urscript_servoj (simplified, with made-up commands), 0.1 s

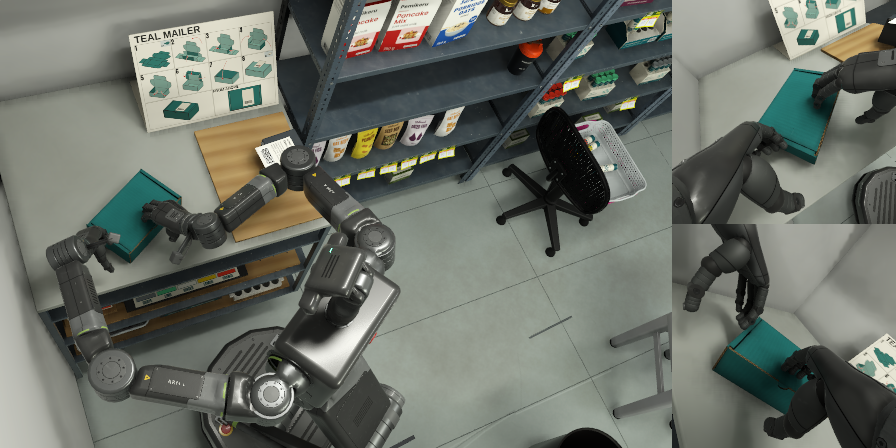R joints 73 24 -84 106 23 -84 81, 527 -26 931, 24 0 -97, 97 1 24, 73, tips 14 3 124, 21 89 126, 4 92 125, -12 91 122, -27 92 108. L joints 88 30 -91 63 110 -64 -5, 573 116 948, -37 -13 -92, -74 65 21, 70, tips 15 -3 124, 21 -85 126, 4 -91 126, -13 -91 122, -27 -91 108. Torso joints 303. Base. Camera 29 537 2620, 6 -46 -88, -82 -53 22
right: servoj([1.2753, 0.4205, -1.4640, 1.8549, 0.3981, -1.4746, 1.4209])
right: rq_move(61)
right: set_thumb([0.014, 0.003, 0.124])
right: set_index([0.021, 0.089, 0.126])
right: set_middle([0.004, 0.092, 0.125])
right: set_ring([-0.012, 0.091, 0.122])
right: set_little([-0.027, 0.092, 0.108])
left: servoj([1.5418, 0.5192, -1.5816, 1.1017, 1.9159, -1.1093, -0.0876])
left: rq_move(69)
left: set_thumb([0.015, -0.003, 0.124])
left: set_index([0.021, -0.085, 0.126])
left: set_middle([0.004, -0.091, 0.126])
left: set_ring([-0.013, -0.091, 0.122])
left: set_little([-0.027, -0.091, 0.108])
set_torso([0.303])
set_base([0.000, 0.000, 0.0000])

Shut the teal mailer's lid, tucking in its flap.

right: servoj([1.2734, 0.4208, -1.4614, 1.8490, 0.4094, -1.4690, 1.4172])
right: rq_move(66)
right: set_index([0.021, 0.091, 0.125])
right: set_middle([0.004, 0.087, 0.125])
right: set_little([-0.027, 0.093, 0.108])
left: servoj([1.5378, 0.5100, -1.5883, 1.0924, 1.9124, -1.1132, -0.0871])
left: rq_move(50)
left: set_index([0.021, -0.100, 0.124])
left: set_little([-0.028, -0.093, 0.108])
set_base([0.000, 0.000, -0.0001])
